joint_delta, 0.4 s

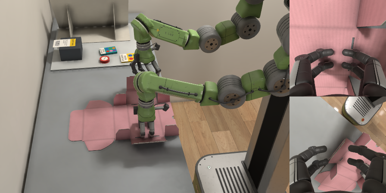R joints -4 -2 60 56 114 161 -13, 515 -149 93, -5 8 -100, -60 79 10, 48, tips 18 -32 131, 18 32 131, -18 32 131, -18 -32 130. L joints -12 5 47 49 136 125 58, 545 98 0, 1 0 -100, 1 100 0, 18, tips 19 17 131, 18 -17 130, -18 -18 131, -18 18 131. Torso joints 706. Base. Camera 668 1069 987, -9 -77 -63, -99 12 0

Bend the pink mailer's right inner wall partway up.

R411546477489480530563501i500500500m500500500r500505499 L500504482497512481511514t499505504i500491505m500494504r500505503 T499 B500500500
